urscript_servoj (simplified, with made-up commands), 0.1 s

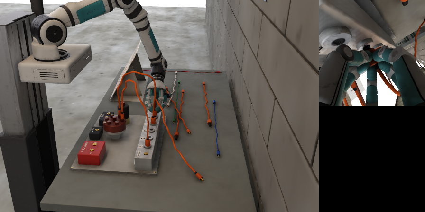R joints -41 66 90 -39 68 161, 467 165 99, 1 -77 -64, -1 -64 77, 17, tips 0 -12 144, 13 -3 146, 11 15 147, -11 15 147, -13 -3 146. Torso joints 867. Base. Camera 643 -1346 832, -9 90 -42, 99 10 0
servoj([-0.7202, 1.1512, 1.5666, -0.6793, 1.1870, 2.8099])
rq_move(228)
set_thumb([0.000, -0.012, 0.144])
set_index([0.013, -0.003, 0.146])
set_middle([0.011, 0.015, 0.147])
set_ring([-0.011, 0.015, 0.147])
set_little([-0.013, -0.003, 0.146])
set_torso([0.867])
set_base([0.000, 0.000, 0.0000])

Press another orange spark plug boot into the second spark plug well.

servoj([-0.7168, 1.1739, 1.5584, -0.6818, 1.1693, 2.8155])
rq_move(252)
set_thumb([0.000, -0.011, 0.143])
set_index([0.006, -0.001, 0.142])
set_middle([0.005, 0.007, 0.142])
set_ring([-0.006, 0.007, 0.142])
set_little([-0.005, -0.002, 0.142])
set_torso([0.866])
set_base([0.000, 0.000, -0.0002])
